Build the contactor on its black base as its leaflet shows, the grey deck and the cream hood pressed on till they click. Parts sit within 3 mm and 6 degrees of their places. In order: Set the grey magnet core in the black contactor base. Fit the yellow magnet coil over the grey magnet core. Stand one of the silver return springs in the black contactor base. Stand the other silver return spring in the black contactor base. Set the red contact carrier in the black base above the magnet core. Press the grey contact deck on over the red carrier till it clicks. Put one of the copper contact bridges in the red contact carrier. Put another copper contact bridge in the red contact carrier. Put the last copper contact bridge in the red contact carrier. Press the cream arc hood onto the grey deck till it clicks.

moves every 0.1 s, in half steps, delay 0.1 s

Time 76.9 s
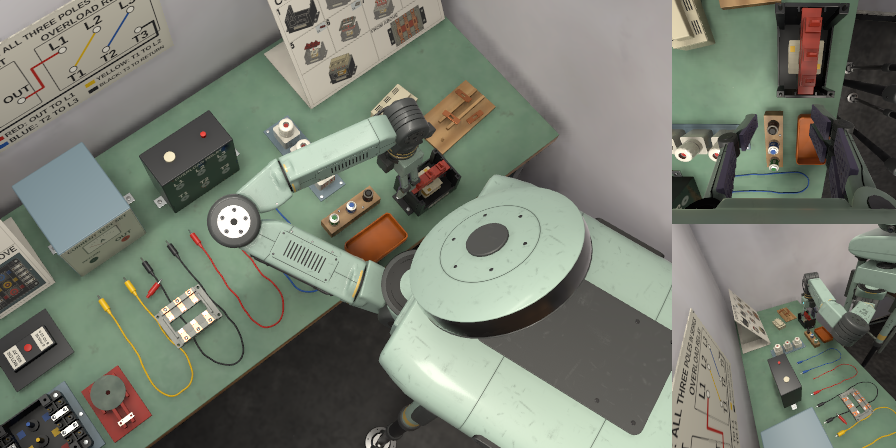C570 R535873413501600501562500421072e460822369

R358500461498498502532e469512336
R361500456e489498338
R362500450e503498340
R365500444500500502500e520492349
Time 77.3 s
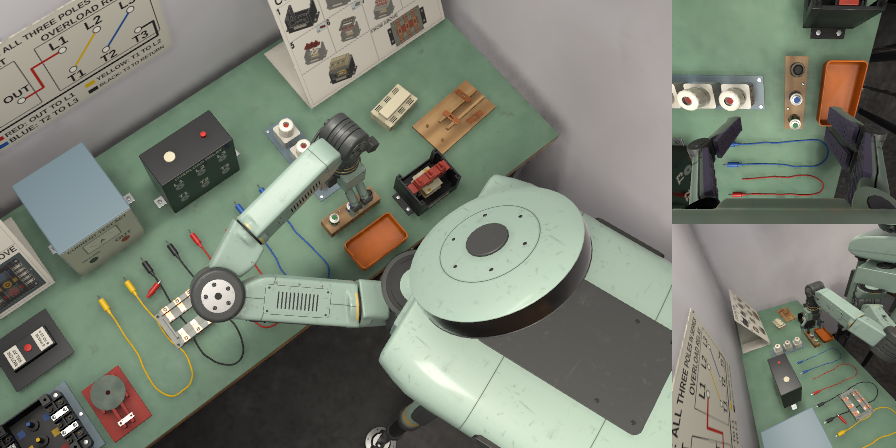C570 R506873404501600500562500422107e453827336

R369500437e531494357
R372500431e537504370
R375502424e547494378
R378502418e551498391
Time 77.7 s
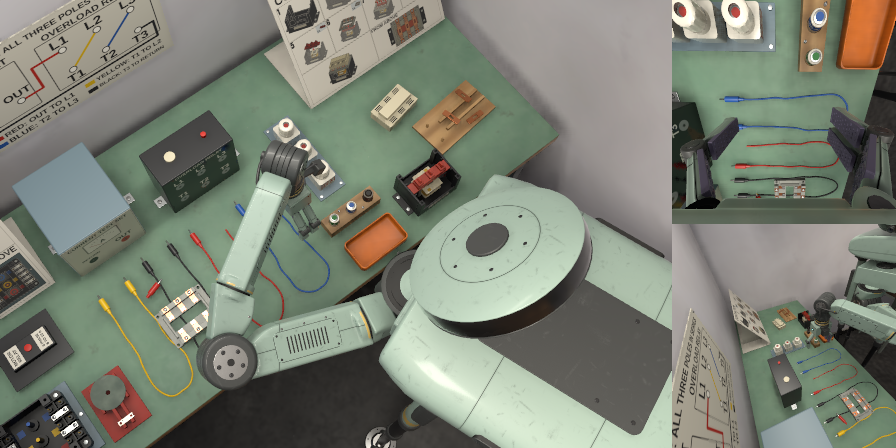C570 R480872391501600501562500422108e459827307

R382500409e560484397
R388500406e560486411
R391500402
R395502401e547512437
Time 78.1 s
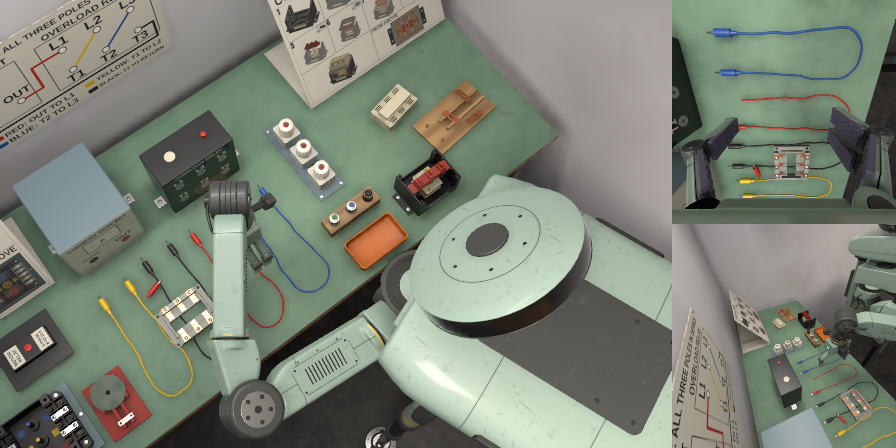C570 R457873372501600501562500422108e471825286

R401502404500498502500e547488451
R406502409e541482462
R420508421
R439522441
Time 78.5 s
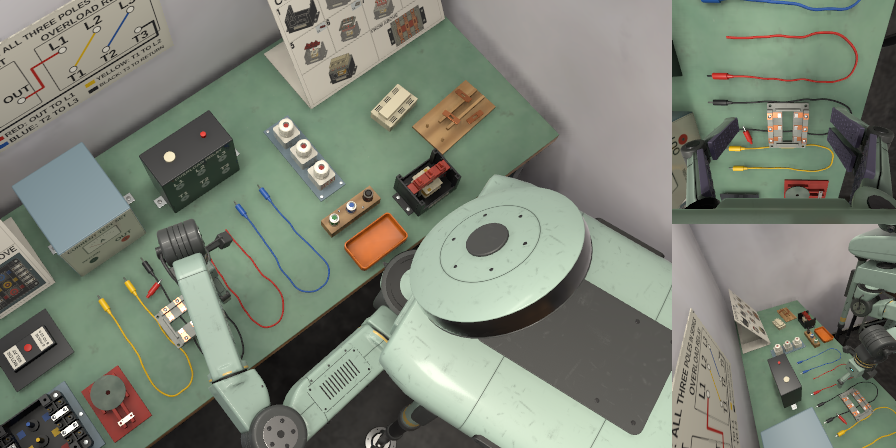C570 R437873353501600501563500422108e480825275

R456542458
R472558473
R486562487
R494554497
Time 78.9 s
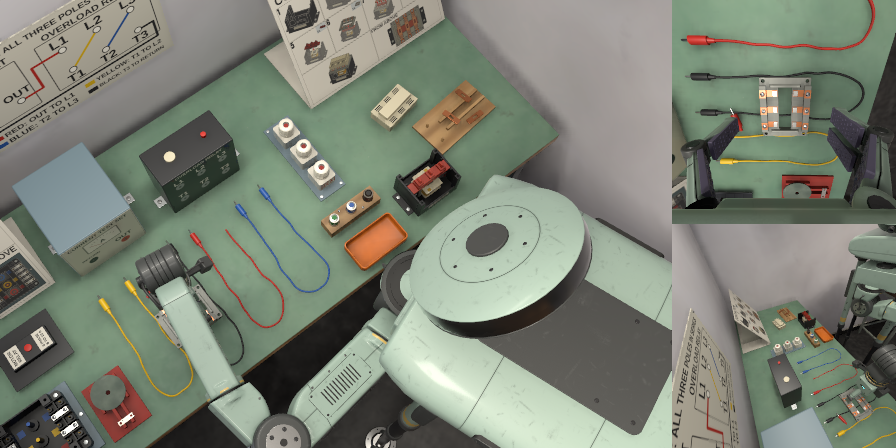C570 R429882345500600501563500422108e482830272

R500540500
R500524500
R500512500
hold
